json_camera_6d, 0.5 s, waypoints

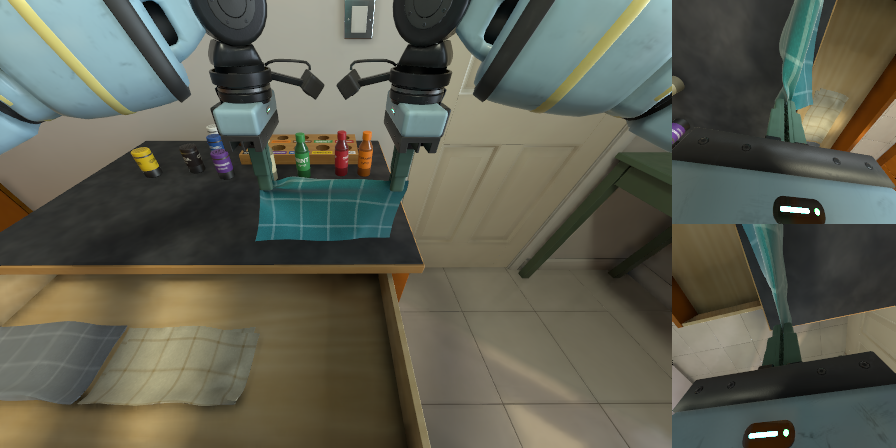R 98 -69 364, -1 74 67, -1 -67 74, 2. L -114 -71 366, -1 74 67, 1 67 -74, 3. Base. Head 0 42. Camera 1188, 0 -74 -67
{"right": {"position": [0.098, -0.069, 0.364], "rotation": [-1.000, 0.001, -0.011, -0.009, -0.669, 0.743], "gripper": 0.002}, "left": {"position": [-0.114, -0.071, 0.366], "rotation": [1.000, -0.001, 0.010, 0.008, 0.667, -0.745], "gripper": 0.003}, "base": [0.000, 0.000, 0.000], "head": [0.003, 0.733]}

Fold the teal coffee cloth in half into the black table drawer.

{"right": {"position": [0.091, -0.041, 0.333], "rotation": [-1.000, 0.002, -0.011, -0.009, -0.667, 0.745], "gripper": 0.000}, "left": {"position": [-0.122, -0.042, 0.335], "rotation": [1.000, 0.000, 0.012, 0.009, 0.664, -0.748], "gripper": 0.000}, "base": [0.000, 0.000, 0.000], "head": [0.003, 0.733]}
